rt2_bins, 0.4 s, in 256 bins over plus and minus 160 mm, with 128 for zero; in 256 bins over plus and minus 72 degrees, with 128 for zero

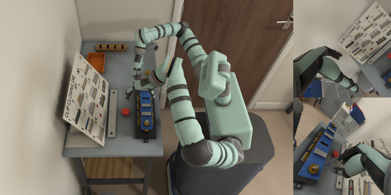R 468 -266 176, 0 -1 -100, 32 95 -1, 15, tips 13 25 104, 20 52 106, 5 53 105. L 466 52 391, 0 0 -100, -100 0 0, 81, tips 13 10 103, 18 -89 104, 3 -90 105. Base. Camera 504 681 1195, -6 -61 -79, -100 3 5

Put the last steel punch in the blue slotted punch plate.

0 103 189 118 128 128 155 254 128 128 128 128 128 128 128 128 128 128 128 128 128 128 128 0 128 128 128 128 128 128 128 128 128 128 128 128
